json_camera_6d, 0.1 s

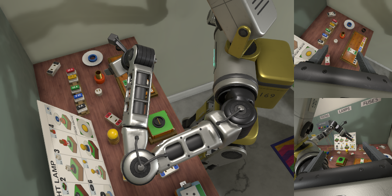R 228 -388 901, -71 63 -32, -70 -59 41, 110. L -99 -114 882, -41 -1 91, 78 -52 34, 83. Base. Camera 966, 0 -55 -83
{"right": {"position": [0.228, -0.388, 0.901], "rotation": [-0.067, -0.510, -0.857, -0.700, -0.589, 0.405], "gripper": 0.110}, "left": {"position": [-0.099, -0.114, 0.882], "rotation": [-0.475, -0.851, -0.223, 0.778, -0.525, 0.344], "gripper": 0.083}, "base": [0.000, 0.000, 0.000]}

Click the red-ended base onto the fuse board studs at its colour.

{"right": {"position": [0.227, -0.388, 0.901], "rotation": [-0.067, -0.510, -0.857, -0.699, -0.589, 0.405], "gripper": 0.110}, "left": {"position": [-0.100, -0.114, 0.881], "rotation": [-0.475, -0.851, -0.223, 0.778, -0.525, 0.344], "gripper": 0.083}, "base": [0.000, 0.000, 0.120]}
